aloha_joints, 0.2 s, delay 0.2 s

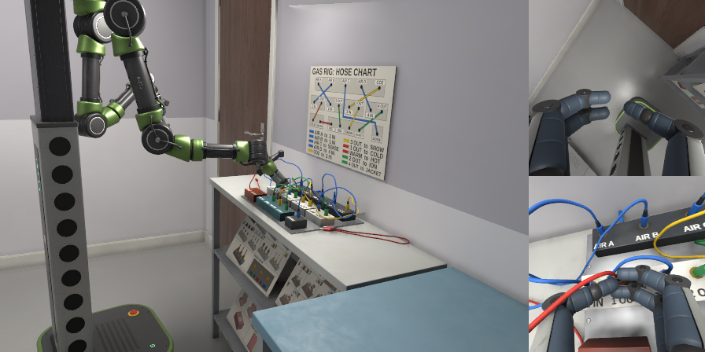R joints 18 7 80 60 -64 51, 648 -287 910, 69 -3 -72, -17 -98 -13, 0, tips 0 -6 127, 12 9 130, -12 -2 127. L joints 26 -14 140 27 -109 100, 358 343 1057, 11 33 -94, 48 -84 -24, 16, tips 0 17 130, 12 -16 131, -12 -16 130. Torso joints 743. Base. Camera -283 -1559 1334, 54 81 -24, 84 -54 3
[0.451, -0.245, 2.450, 0.474, -1.911, 1.749, 0.13, 0.000, 0.017, 0.130, 0.012, -0.016, 0.131, -0.012, -0.016, 0.130, 0.316, 0.121, 1.399, 1.045, -1.114, 0.890, 0.00, 0.000, -0.006, 0.127, 0.012, 0.009, 0.130, -0.012, -0.002, 0.127, 0.743, 0.000, 0.000, 0.000]

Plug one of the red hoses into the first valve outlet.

[0.445, -0.243, 2.451, 0.472, -1.912, 1.754, 0.13, 0.000, 0.018, 0.130, 0.012, -0.016, 0.131, -0.012, -0.015, 0.131, 0.324, 0.122, 1.372, 1.047, -1.109, 0.871, 0.00, 0.000, 0.011, 0.114, 0.012, -0.007, 0.121, -0.012, -0.009, 0.122, 0.742, 0.000, 0.000, 0.000]
